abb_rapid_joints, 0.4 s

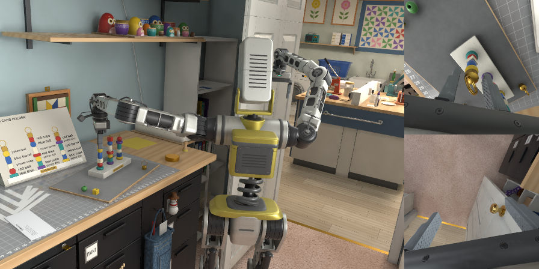R joints 144 20 -127 64 -41 102 -148, 471 -172 394, 0 0 -100, 0 100 0, 110. L joints 57 119 -66 83 105 -87 -102, 179 664 158, 0 0 -100, 93 36 0, 37. Torso joints 423. Base. Camera -1425 215 719, 96 -1 -29, 1 -100 7
T_ROB_R: MoveAbsJ [143.8,20.1,-127.2,63.9,-40.8,102.1,-147.8], vmax, fine, tool0;
T_ROB_R: g_MoveTo 110.0;
T_ROB_L: MoveAbsJ [57.3,118.5,-66.3,83.0,105.5,-86.5,-101.7], vmax, fine, tool0;
T_ROB_L: g_MoveTo 37.4;
Set_torso [422.8];
Set_base [0.0,0.0,0.0];

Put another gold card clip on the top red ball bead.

T_ROB_R: MoveAbsJ [143.7,20.1,-127.2,63.9,-40.8,102.1,-147.8], vmax, fine, tool0;
T_ROB_L: MoveAbsJ [50.7,118.2,-53.0,77.6,106.8,-94.9,-66.8], vmax, fine, tool0;
T_ROB_L: g_MoveTo 38.0;
